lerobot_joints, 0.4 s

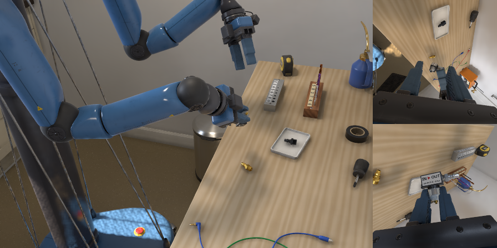R joints -22 7 100 32 -68 8, 528 80 139, 36 67 -65, -34 74 58, 20. L joints 22 6 120 41 -108 -128, 496 232 212, 38 -51 -77, 68 -41 61, 45. Torso joints 779. Camera 734 -799 769, -32 74 -59, 94 35 -6
{"right_j1.pos": -21.6, "right_j2.pos": 7.0, "right_j3.pos": 99.8, "right_j4.pos": 31.9, "right_j5.pos": -68.2, "right_j6.pos": 7.7, "right_grip.pos": 21, "left_j1.pos": 21.5, "left_j2.pos": 6.4, "left_j3.pos": 119.7, "left_j4.pos": 40.7, "left_j5.pos": -108.4, "left_j6.pos": -128.0, "left_grip.pos": 48, "t1.pos": 779.0}

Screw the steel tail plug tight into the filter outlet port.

{"right_j1.pos": -30.1, "right_j2.pos": 13.5, "right_j3.pos": 96.3, "right_j4.pos": 16.1, "right_j5.pos": -78.5, "right_j6.pos": -11.9, "right_grip.pos": 0, "left_j1.pos": 31.6, "left_j2.pos": 4.7, "left_j3.pos": 123.4, "left_j4.pos": 32.1, "left_j5.pos": -101.5, "left_j6.pos": -137.1, "left_grip.pos": 48, "t1.pos": 779.1}
